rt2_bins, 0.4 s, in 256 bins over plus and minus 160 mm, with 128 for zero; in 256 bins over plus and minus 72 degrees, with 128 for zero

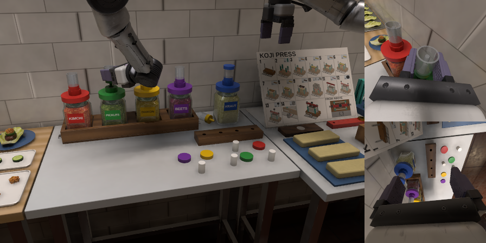R 160 -60 350, -1 1 -100, -98 17 1, 94. L 420 438 227, 83 54 -15, 54 -84 1, 35. Base. Camera -560 677 515, 79 -43 -44, -47 -88 0

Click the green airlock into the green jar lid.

0 128 128 128 128 128 128 0 128 128 116 128 128 128 188 128 128 128
